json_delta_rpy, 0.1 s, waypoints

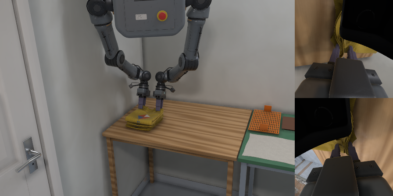R 308 -37 72, -33 14 -93, 85 -37 -36, 28. L 359 76 72, -33 14 -93, -85 38 36, 28. Base. Camera -1493 19 841, 93 1 -36, -1 -100 -5

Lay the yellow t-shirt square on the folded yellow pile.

{"right": {"position": {"x": 8.0, "y": -4.1, "z": 2.0}, "rotation": {"roll": -0.4, "pitch": -1.2, "yaw": 0.0}}, "left": {"position": {"x": 6.0, "y": -2.1, "z": 2.0}, "rotation": {"roll": -0.6, "pitch": -1.1, "yaw": 0.0}}, "base": {"forward": 0.5, "left": 0.1, "turn_left": 0.0}}
